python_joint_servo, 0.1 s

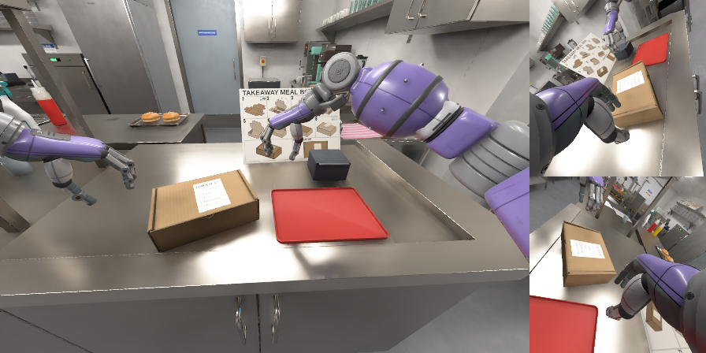R joints 121 47 -72 80 106 -71 -28, 601 -171 1051, 4 6 -100, 50 86 7, 49, tips 15 15 125, 21 79 126, 4 79 126, -13 80 122. L joints 104 58 -49 96 103 -79 -26, 534 212 1050, 5 -9 -99, -46 88 -10, 50, tips 15 -14 124, 21 -80 126, 4 -80 126, -13 -80 121. Torso joints 375. Base. Head -14 34. Camera 189 -22 1272, 80 -20 -56, -25 -97 0
right.servo_j([2.114, 0.826, -1.257, 1.398, 1.849, -1.247, -0.481])
right.gripper.move(0.049)
right.move_thumb(0.015, 0.015, 0.125)
right.move_index(0.021, 0.079, 0.126)
right.move_middle(0.004, 0.079, 0.126)
right.move_ring(-0.013, 0.080, 0.122)
left.servo_j([1.817, 1.013, -0.859, 1.676, 1.795, -1.377, -0.454])
left.gripper.move(0.050)
left.move_thumb(0.015, -0.014, 0.124)
left.move_index(0.021, -0.080, 0.126)
left.move_middle(0.004, -0.080, 0.126)
left.move_ring(-0.013, -0.080, 0.121)
torso.move(0.375)
base.move(0.000, 0.000, 0.000)
head.move(-0.249, 0.599)

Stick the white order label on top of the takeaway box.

finish()
